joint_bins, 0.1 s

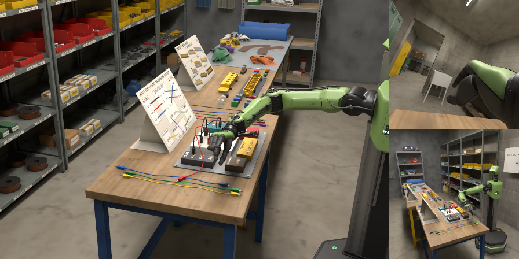R joints -5 81 89 6 94, 589 -501 942, 74 20 -64, 67 -13 73, 13, tips 15 27 125, 15 66 125, 7 44 74, -10 40 66. Torso joints 534. Base. Camera 1854 181 1676, -78 -48 -40, -53 85 1

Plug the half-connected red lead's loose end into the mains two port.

131 123 130 115 133 35 128 128 128 128 128 128 128 128 128 128 128 128 128 128 128 128
